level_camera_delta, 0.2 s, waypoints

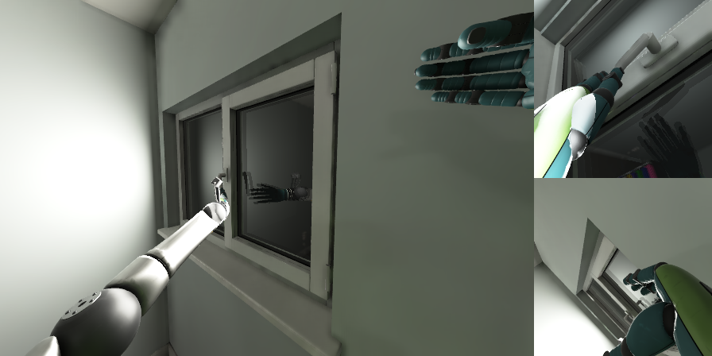R 185 -113 190, -90 -10 43, 44 -31 84, 96, tips 15 -12 123, 21 106 124, 4 106 125, -13 107 122, -28 104 102. L -125 155 765, 63 3 77, 77 -3 -63, 30, tips 56 -104 74, 27 -144 96, 5 -154 101, -17 -145 97, -40 -121 88. Camera 1517, 0 8 100, 100 0 0

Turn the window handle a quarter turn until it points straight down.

R500500500 L503500491500501501499t500500500i499501500m500500500r500500500l500499499
